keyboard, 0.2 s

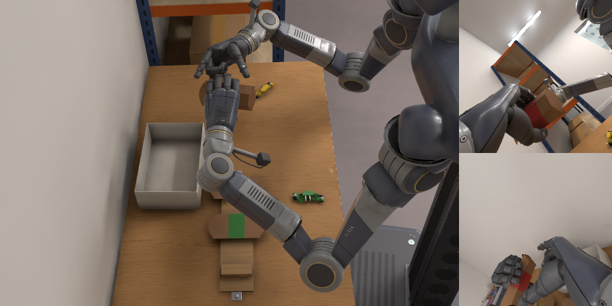R -70 951 1059, 1 -1 -100, -100 -4 -1, 72, tips 15 -13 123, 15 106 124, 7 43 74, -10 40 66, -22 39 59. L -51 963 998, -2 47 88, -17 87 -46, 47, tips 15 -12 124, 21 -75 125, 4 -74 124, -13 -78 121, -28 -77 109. Base. Camera 1993, -4 76 65, 100 5 0

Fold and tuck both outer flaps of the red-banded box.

R> r1 s9 e1 x1 L> a11 r9 i7 q4 l2 x15
